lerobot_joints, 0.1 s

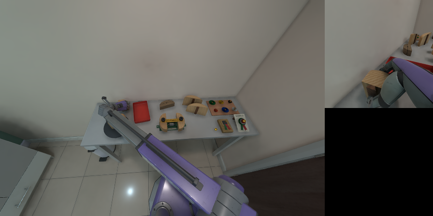R joints -70 82 271 -53 -74 142, 484 717 70, 47 44 -76, 68 -73 0, 64, tips 15 7 123, 21 85 123, 4 87 123, -13 85 120, -28 84 106. Torso joints 616. Base. Camera 26 199 789, 58 20 -79, 33 -94 0
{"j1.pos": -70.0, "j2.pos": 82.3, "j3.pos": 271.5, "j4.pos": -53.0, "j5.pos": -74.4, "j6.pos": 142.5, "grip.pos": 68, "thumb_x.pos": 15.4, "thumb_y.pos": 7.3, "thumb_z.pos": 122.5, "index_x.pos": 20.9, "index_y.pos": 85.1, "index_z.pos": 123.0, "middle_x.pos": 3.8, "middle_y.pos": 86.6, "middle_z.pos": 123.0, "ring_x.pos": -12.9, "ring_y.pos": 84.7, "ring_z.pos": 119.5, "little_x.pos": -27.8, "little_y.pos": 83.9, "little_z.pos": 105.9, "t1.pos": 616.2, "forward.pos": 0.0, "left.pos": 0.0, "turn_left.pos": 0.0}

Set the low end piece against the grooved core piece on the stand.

{"j1.pos": -69.7, "j2.pos": 84.2, "j3.pos": 261.4, "j4.pos": -52.5, "j5.pos": -73.6, "j6.pos": 139.4, "grip.pos": 52, "thumb_x.pos": 16.5, "thumb_y.pos": 39.1, "thumb_z.pos": 116.5, "index_x.pos": 20.1, "index_y.pos": 66.3, "index_z.pos": 122.0, "middle_x.pos": 4.0, "middle_y.pos": 74.6, "middle_z.pos": 122.0, "ring_x.pos": -12.7, "ring_y.pos": 81.1, "ring_z.pos": 119.4, "little_x.pos": -27.8, "little_y.pos": 80.5, "little_z.pos": 106.8, "t1.pos": 616.3, "forward.pos": 0.0, "left.pos": 0.0, "turn_left.pos": 0.0}
